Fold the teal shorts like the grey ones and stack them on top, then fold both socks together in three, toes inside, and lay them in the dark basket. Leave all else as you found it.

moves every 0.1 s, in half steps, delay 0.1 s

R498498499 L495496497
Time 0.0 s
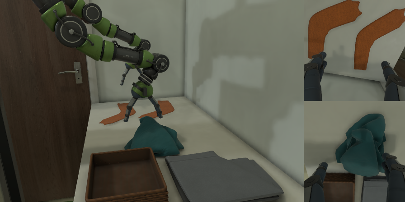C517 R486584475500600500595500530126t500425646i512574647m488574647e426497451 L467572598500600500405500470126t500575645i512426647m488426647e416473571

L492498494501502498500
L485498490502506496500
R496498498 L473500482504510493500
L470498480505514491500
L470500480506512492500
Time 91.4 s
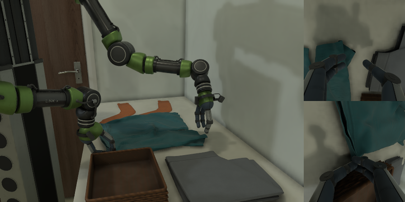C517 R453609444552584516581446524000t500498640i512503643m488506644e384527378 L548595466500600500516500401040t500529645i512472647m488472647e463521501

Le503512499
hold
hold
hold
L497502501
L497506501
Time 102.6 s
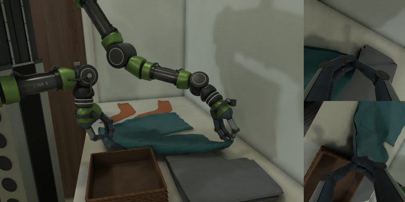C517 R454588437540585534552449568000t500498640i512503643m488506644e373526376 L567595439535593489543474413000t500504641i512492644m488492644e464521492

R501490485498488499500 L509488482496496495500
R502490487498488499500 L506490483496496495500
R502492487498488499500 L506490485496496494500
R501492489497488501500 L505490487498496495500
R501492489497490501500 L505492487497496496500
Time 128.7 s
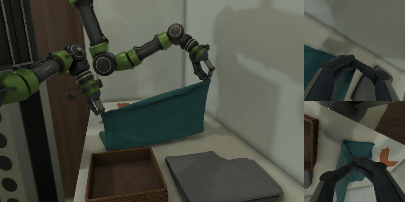C517 R443573461511591539439475575000t500498640i512502643m488505644e393530373 L558548496543590505555478419000t500504641i512492644m488492644e443532510

hold
hold
hold
hold
hold
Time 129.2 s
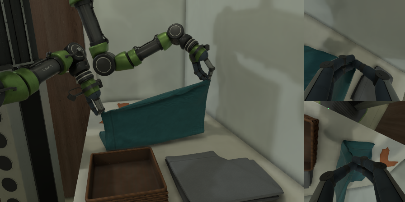C517 R443573461511591539439475575000t500498640i512502643m488505644e393530373 L558548496543590505555478419000t500504641i512492644m488492644e443532510

hold
R495500504500498500500 L495500509
R494502508498496499500 L491502518
R493502514498494499500 L489504526
R492502516497492501500 L488504528498500499500
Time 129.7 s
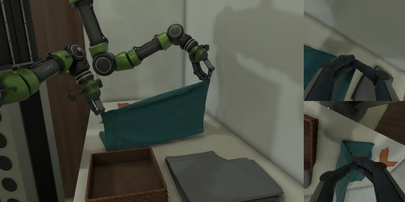C517 R443573461511591539438475575000t500498640i512502643m488505644e393530373 L557549497543590505555479419000t500504641i512492644m488492644e442532510

R493502519497492501500 L489504530497500501500
R493502519497492501500 L488506532
R492504520498492499500 L486508536
R491504522498492499500 L485510537
R490506524496490498500 L485510542497500501500
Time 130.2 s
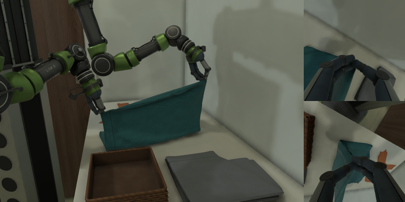C517 R442573465509592538434477572000t500498640i512502643m488505644e395531376 L555550503543590504555478419000t500504641i512492644m488492644e440532512

R488508528495488497500 L484512544
R486510531495486497500 L484516548
R487512534495486497500 L482518552499500502500
R487514534495486497500 L482520553
R488518537495484497500 L481524555497500501500
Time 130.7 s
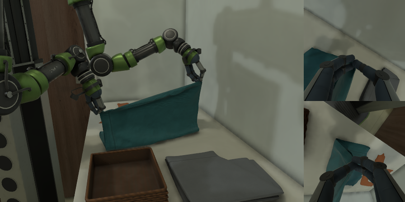C517 R439576471507593536427480566000t500498640i512502643m488505644e399532381 L552554514542591502555477420000t500504641i512492644m488492644e437533514

R485520537495484497500 L480528557496500503500
R484522539495484497500 L479532559494502504500
R485524537495486497500 L479536559493502505500
R487526538495484497500 L481540560491502504500
R487528538495484497500 L480544561493502505500
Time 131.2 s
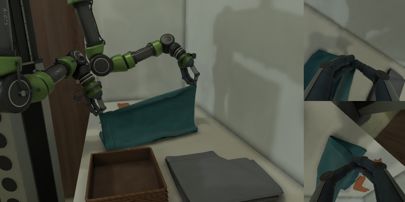C517 R437580480505595532420485558000t500498640i512502643m488505644e402534388 L548561526540592498554475420000t500504641i512492644m488492644e436533516

R486530540495484497500 L480548561493504505500
R485532537496484495500 L479550559493504505500
R486534536496484495500 L481552555491502504500
R487534534496484495500 L481552551491502504500
R489534530493486496500 L482552549493502505500
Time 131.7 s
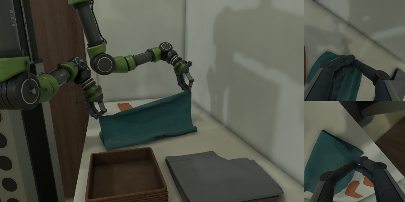C517 R434588489504596529413489548000t500498640i512502643m488505644e404535396 L543572540536593491554472420000t500504641i512492644m488492644e437533520

R488534528493486496500 L482554547495502504500
R489534526493488496500 L484554544495502504500
R489534526494490495500 L486552540495502504500
R490532524494490495500 L485550537495502504500
R489532521494490495500 L485548533496502503500
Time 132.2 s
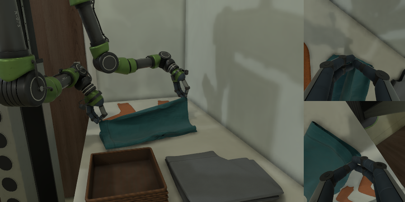C517 R432596495504597524408494540000t500498640i512502643m488505644e405535403 L540584550532594486553470421000t500504641i512492644m488492644e440531525

R491530518495490497500 L486548531496502503500
R492528516495492497500 L488546528496502503500
R493526514495492497500 L491542527
R494524512496492495500 L491540522496500503500
R494524512496494495500 L492536520
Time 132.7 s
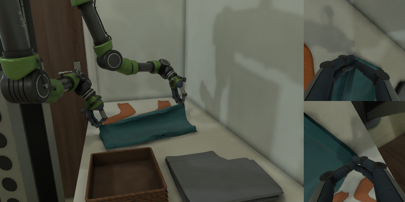C517 R431602500506598519406499533000t500498640i512502643m488505644e405534410 L538595557530594482553468421000t500504641i512492644m488492644e444529530

R495522511497494496500 L492534516498502504500
R495520509496494498500 L494530515499502502500
R496518507 L494528515
R495516506496496498500 L494526512497500501500
R495516506496496498500 L494526512
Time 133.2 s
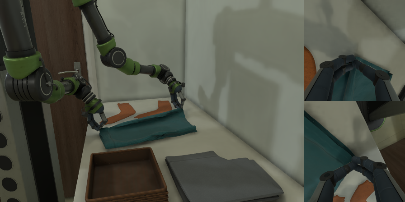C517 R430607502507598517404502529000t500498640i512502643m488505644e405534414 L536603561528594480553468421000t500504641i512492644m488492644e448527535

R495514506497496496500 L493524510
R495510504 L496514507499500502500
R497506501500498500500
hold
hold
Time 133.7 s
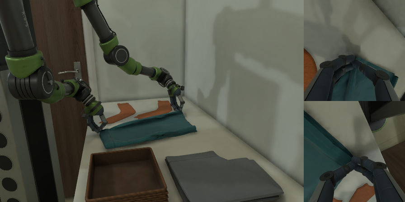C517 R430610504508599515404504526000t500498640i512502643m488505644e405533417 L536608563527594479553467422000t500504641i512492644m488492644e451525538

R497498496
L498498499
hold
L498500499
R497500501 L496506500
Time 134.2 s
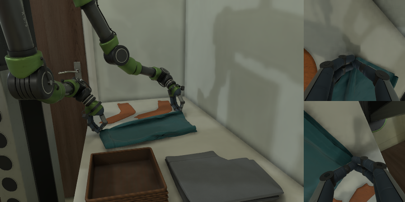C517 R430610504508599515404503526000t500498640i512502643m488505644e405534416 L536608563527594479553467422000t500504641i512492644m488492644e451525538

R497502501 L490512502
L489514503
R497502501t500512494m500487494 L489512503
Rt500507497i500495498m500492497 L492508503t500490495i500509496m500509496
Rt500495503i500505502m500502501 Lt500503501i500499500m500499500
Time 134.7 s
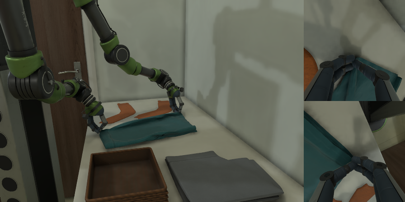C517 R430611504508599515404503526000t500498640i512502643m488505644e405533417 L534611564527594479553467422000t500504641i512492644m488492644e452524539

R496500498t500483505i500516503m500513502 L497498501t500515504i500489502m500489502
Rt500486505i500511503m500510502 L497496501t500514504i500491502m500491502
R495498497t500480504i500516502m500516502 L497494501t500520503i500484502m500485502
R493496496t500493501i500505501m500505501 L496492503t500507501i500495501m500495501
R489490495t500490500i500510500m500510500 L496486507t500508500i500492500m500492500
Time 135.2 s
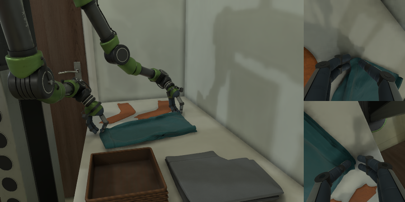C517 R429611504508599515404503526020t500481646i512517646m488518647e405533417 L534611565527594479553467422023t500521645i512481647m488481646e452524540

R489484490t500498500i500504500m500503500 L497480510
R489472486503504499500t500493500i500508500m500508500 L496468512504502505500
R492462480506508501500t500497500i500504500m500504500 L495460511509506509500
R498450477508512502500t500492500i500508500m500508500 L492448507513508514500
R509444469509514505500t500497500i500503500m500503500 L489440503518510518500
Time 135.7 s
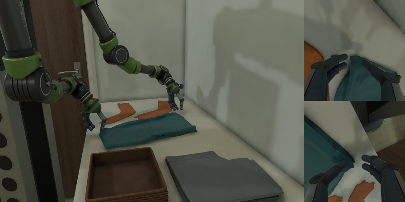C517 R427606501508598517404502529036t500473646i512526647m488526647e405534413 L533605568524595481552471420034t500526645i512475646m488475646e451525539

R522442462509520505500t500492500i500508500m500508500 L483436494519510519500
R532450456510522503500 L477438488519510519500
R524466467508518502500 L480458490513508514500
R512484481 L488478494505504507500
hold
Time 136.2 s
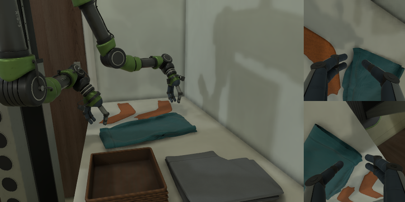C517 R432595494508597523409497542052t500465646i512534647m488534647e405535403 L530594567510599493549489414034t500526645i512475646m488475646e448527533

hold
hold
R498498499
hold
L500496496
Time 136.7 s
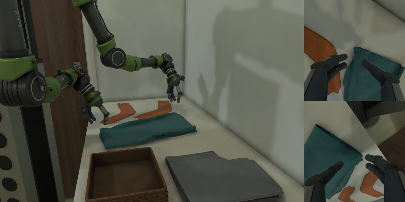C517 R433595494508597523409497542053t500465646i512534647m488534647e404535403 L529594567510599492549488414034t500526645i512475646m488475646e448527533

L500496496
hold
L499498497
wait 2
L496498498
L496498500 B501499500
L494498504 B502498500
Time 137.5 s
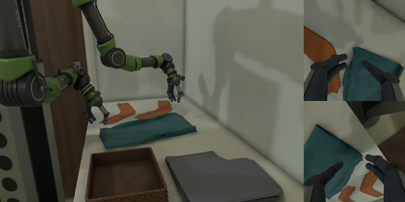C517 R433595494508597523409497542053t500465646i512534647m488534647e404535403 L530593566510599492549488414034t500526645i512475646m488475646e448527533

L493498505 B503497500
L491498509 B504496500
L490496511 B505495500
L486496513 B506494500
L485498517 B507493500
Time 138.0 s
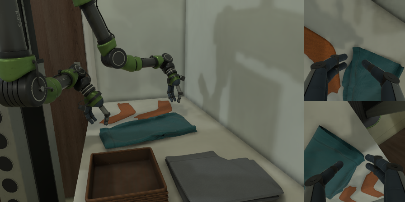C517 R434595492508597523409497542053t500465646i512534647m488534647e406535401 L530593566510599492549488414034t500526645i512475646m488475646e449527532

L484498519 B507492500
L481498519 B508492500
L480498521 B509491500
L478498525 B510491500
L478498525 B510490500
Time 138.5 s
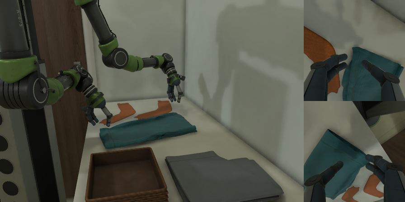C517 R437595487508597523409497542053t500465646i512534647m488534647e409535396 L530593566510599492549488414034t500526645i512475646m488475646e452527529

L476496528 B511489500
L475498527 B511488500
L474498529 B512488500
L474498529 B512488500
L473498531 B512488500
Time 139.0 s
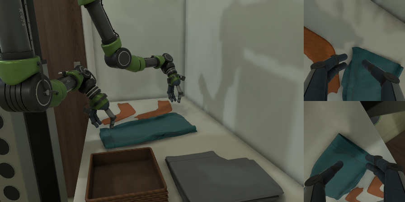C517 R442595481508597523409497542053t500465646i512534647m488534647e414535389 L530593566510599492549488414034t500526645i512475646m488475646e456527524

L473498531 B512488500
L473498531 B512488500
L473498531 B512488500
L476498530 B512488500
L476498530 B512489500
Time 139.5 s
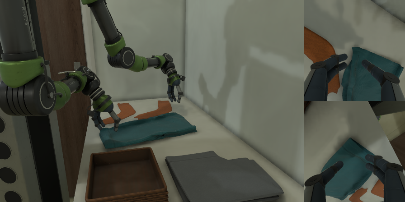C517 R448595474508597523409497542053t500465646i512534647m488534647e420535382 L530593566510599492549488414034t500526645i512475646m488475646e460526520

L476498528 B511489500
L475498527 B511489500
L475498527 B511489500
L476496524 B510490500
L479498523 B509491499
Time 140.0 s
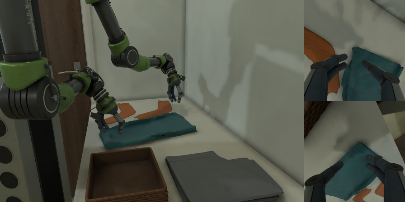C517 R453595467508597523409497542053t500465646i512534647m488534647e425535376 L530593566510599492549488414034t500526645i512475646m488475646e465525517

L480498521 B508491500
L482498522 B508492500
L484498519 B507493500
L486496515 B506494500
L487498511 B505495500
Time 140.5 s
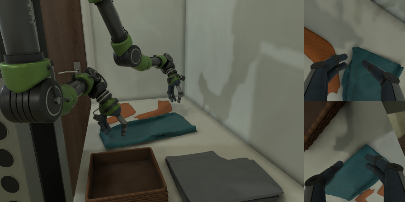C517 R457595462508597523409497542053t500465646i512534647m488534647e429535370 L530593566510599492549488414034t500526645i512475646m488475646e468524515

L488496510 B505496500
L491498509 B504497500
L493498505 B502497500
L495498504
hold
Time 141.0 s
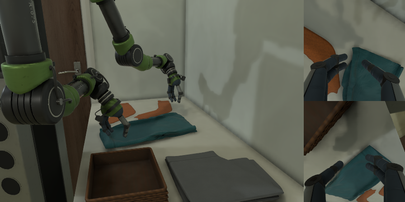C517 R459595459508597523409497542053t500465646i512534647m488534647e431535368 L530593566510599492549488414034t500526645i512475646m488475646e470523514

hold
hold
L499498497
hold
hold
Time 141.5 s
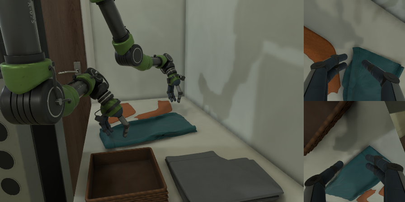C517 R459595459508597523409497542053t500465646i512534647m488534647e431535368 L530593566510599492549488414034t500526645i512475646m488475646e470523514

hold
hold
hold
R498506499e499508502 L498506499e501506503
R498520499e499520502 L498518499e501520503
R498532499e499534502 L498532499e500534500
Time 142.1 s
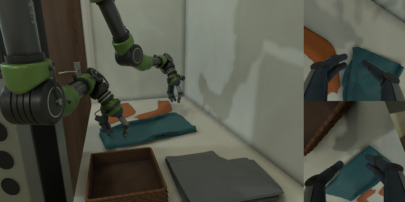C517 R459595459508597523409497542053t500465646i512534647m488534647e431535368 L530593566510599492549488414034t500526645i512475646m488475646e470523514

R498534499e499536502 L498532499e500536500
R498522499e500526500 L498520499e500524500
hold
hold
L497498496
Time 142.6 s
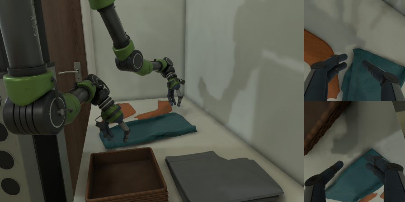C517 R459601459508597523409497542053t500465646i512534647m488534647e431541368 L530599566510599492549488414034t500526645i512475646m488475646e470529514

hold
hold
R516498504498496499500 L496498498500496500500t500501500i500498500m500499500
R531496509498490499500t500499500i500501500m500501500 L496498498502494501500t500503500i500497500m500497500
R546494515496486500500 L495496497502492501500
R550492517496486500500t500498500i500502500m500502500 L496496495502490501500t500503500i500497500m500497500
